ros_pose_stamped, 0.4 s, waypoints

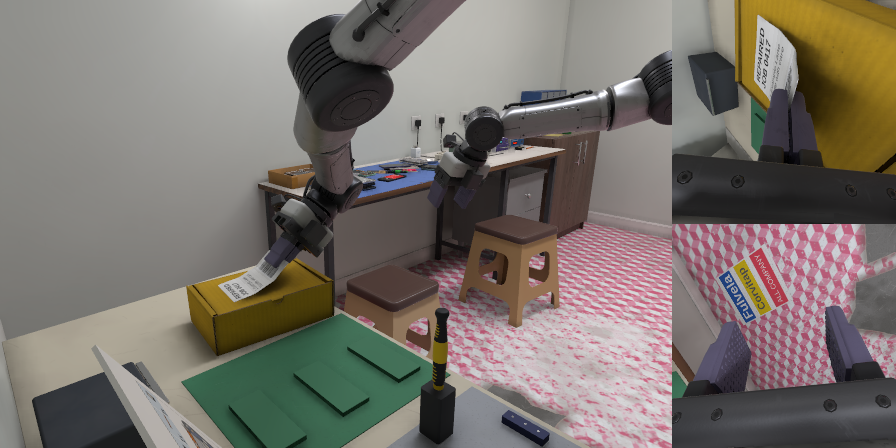R 583 32 148, 38 16 -91, 3 -99 -16, 64. L 499 450 105, -15 75 -65, 13 -63 -76, 0. Base. Camera -233 626 403, 89 -35 -30, -38 -93 -2
right_pose: {position: {x: 0.5826, y: 0.0320, z: 0.1484}, orientation: {x: -0.978, y: -0.001, z: -0.192, w: 0.083}}
right_gripper: {position: 0.0640}
left_pose: {position: {x: 0.4991, y: 0.4499, z: 0.1050}, orientation: {x: -0.903, y: -0.091, z: 0.043, w: 0.417}}
left_gripper: {position: 0.0004}
base: {forward: 0.0000, left: 0.0000, turn_left: 0.000}

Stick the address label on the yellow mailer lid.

right_pose: {position: {x: 0.5826, y: 0.0314, z: 0.1482}, orientation: {x: -0.978, y: -0.007, z: -0.192, w: 0.084}}
left_pose: {position: {x: 0.4995, y: 0.4465, z: 0.0879}, orientation: {x: -0.918, y: -0.093, z: 0.039, w: 0.383}}
left_gripper: {position: 0.0000}
base: {forward: -0.0001, left: 0.0005, turn_left: 0.001}
